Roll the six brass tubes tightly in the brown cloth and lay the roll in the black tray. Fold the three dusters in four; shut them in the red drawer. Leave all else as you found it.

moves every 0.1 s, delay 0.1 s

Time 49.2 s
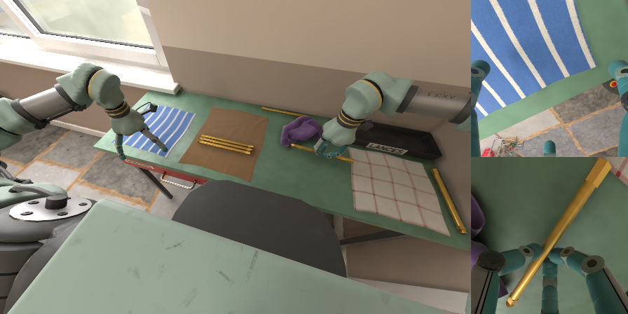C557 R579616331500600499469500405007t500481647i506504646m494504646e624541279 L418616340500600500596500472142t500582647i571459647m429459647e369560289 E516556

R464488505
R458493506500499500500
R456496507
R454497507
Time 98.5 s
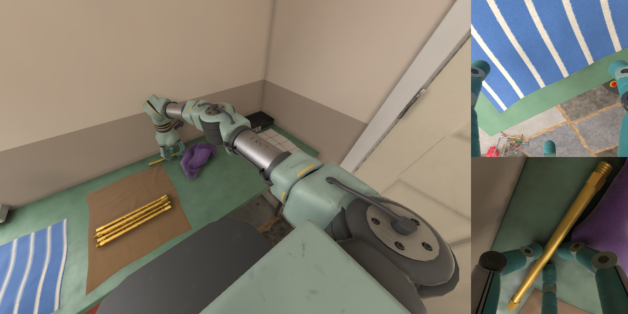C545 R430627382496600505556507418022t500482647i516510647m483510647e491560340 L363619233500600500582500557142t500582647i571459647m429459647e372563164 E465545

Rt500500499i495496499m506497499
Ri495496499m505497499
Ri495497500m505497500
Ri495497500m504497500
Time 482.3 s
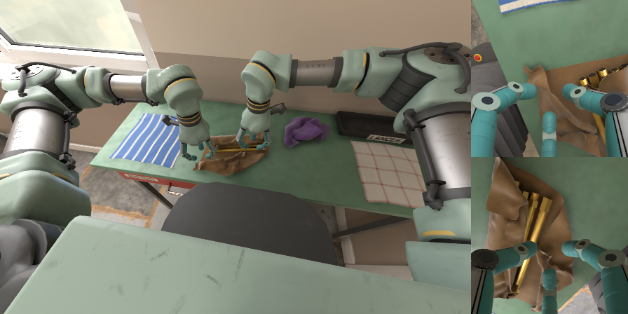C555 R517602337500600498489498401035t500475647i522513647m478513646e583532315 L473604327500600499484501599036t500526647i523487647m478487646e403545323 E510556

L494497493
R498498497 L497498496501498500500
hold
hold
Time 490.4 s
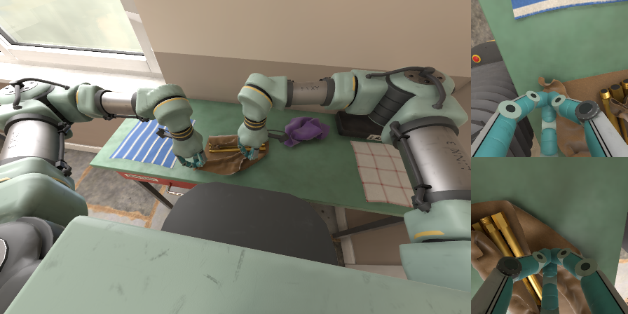C555 R516609330500600500431500428000t500496647i504504648m492505650e584541316 L469610322503600500485501599000t500503648i504495647m494496646e398550319 E510556

R504495495500493500500 L502494499500501502500t500484489i479514484m518511487
R502497497 L501496499t500477484i473517476m525515479
Lt500479485i474516477m524513481
Lt500483488i478513482m519510485
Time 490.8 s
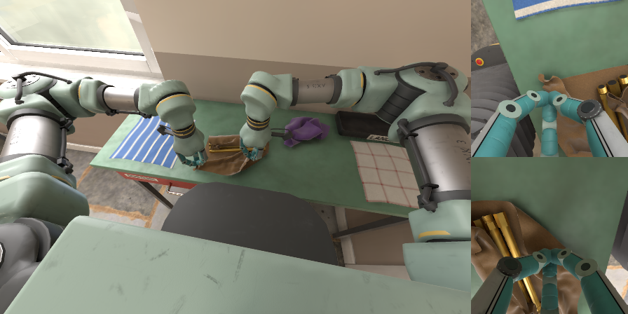C555 R518607329500600500438500422000t500496647i504504648m492505650e586539315 L469608322500600500487500599000t500505647i505496648m494497646e399548320 E510556

Lt500488492i484510488m514507491
Lt500495496i492504494m505502496
Lt500498498i496502497m502499499
Lm502499499
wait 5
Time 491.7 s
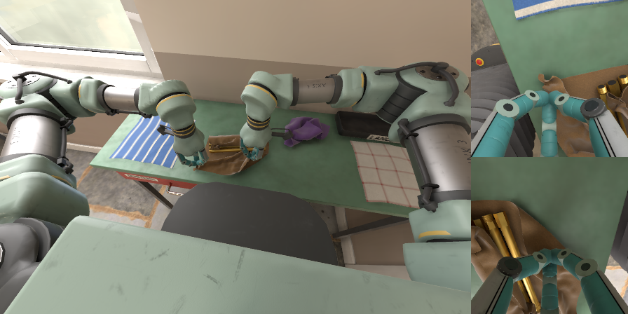C555 R518607329500600500438500421000t500496647i504505648m492505650e586539315 L469608322500600500487500599000t500507646i506495647m493495645e400548320 E510556

hold
hold
hold
hold
hold
hold
hold
hold
hold
hold
hold
hold
Lm504500499
hold
hold
hold
hold
hold
hold
hold
hold
hold
hold
hold
Lt500496498
hold
hold
hold
hold
hold
hold
hold
hold
hold
hold
hold
Li495503497
hold
hold
hold
hold
hold
hold
hold
hold
hold
hold
hold
Lm505501498
hold
hold
Lm504501499
hold
hold
hold
hold
hold
hold
hold
hold
hold
hold
hold
hold
hold
hold
hold
hold
hold
Li494503497
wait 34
L501499499500504500500
L501500499501508499500
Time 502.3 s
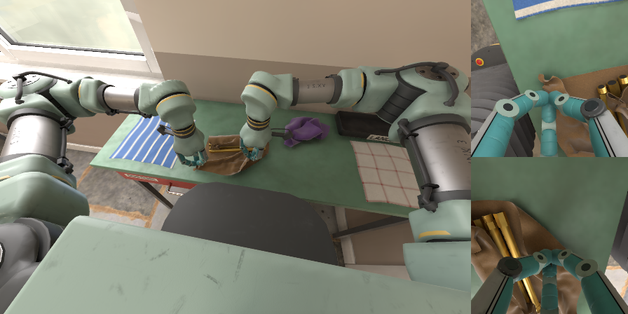C555 R518607329500600500438500421000t500497646i503505648m491505651e586539315 L469608322500600500487500599000t500507646i506495647m493495646e400548320 E510556

L501500499501514498500
L502500499501518498500
L502500500500521498500
L502501500500523498500
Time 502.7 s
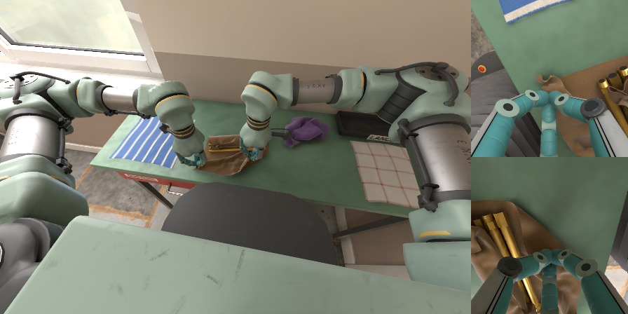C555 R518607329500600500438500421000t500497646i503505648m491505651e586539315 L469609322502600501501499600000t500507646i506495647m493495646e399548320 E510556

L502501500501524497500
L502501499501524497500
L502501499501523497500
L502501500501523497500
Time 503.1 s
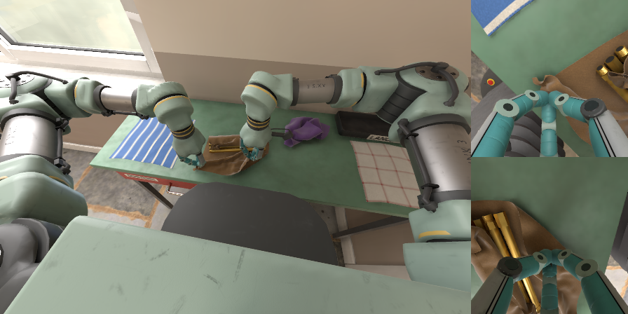C555 R518607329500600500438500421000t500497646i503505648m491505651e586539315 L470609323505600500527499596000t500507646i506495647m493495646e398547319 E510556

L502501500501523497500
L502500500501523497500
L502500499500520498500
L502500499500516498500
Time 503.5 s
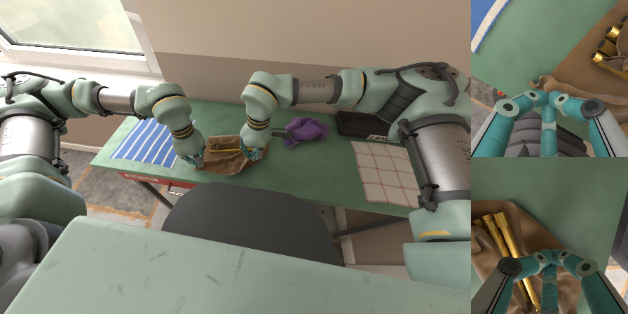C555 R518607329500600500438500421000t500497646i503505648m491505651e586539315 L471610323508600500550496587000t500507646i506495647m493495646e397547318 E510556

L501500499500510499500
hold
L501499499
hold
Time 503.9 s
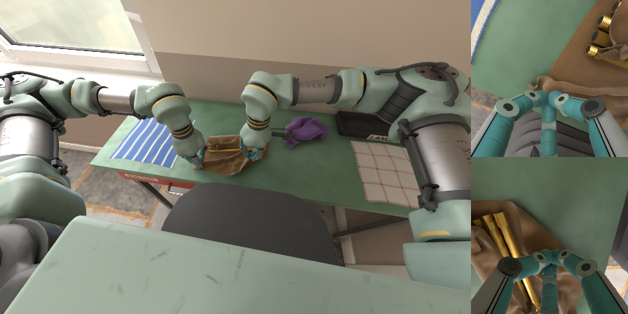C555 R518607329500600500438500421000t500497646i503505648m491505651e586539315 L471610323509600499559496581000t500507646i506495647m493495646e396546318 E510556

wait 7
Lt500498499i496502498m501499499
Lt500506500i509495500m497497501
hold
Li509496499m497499500
Li509496499
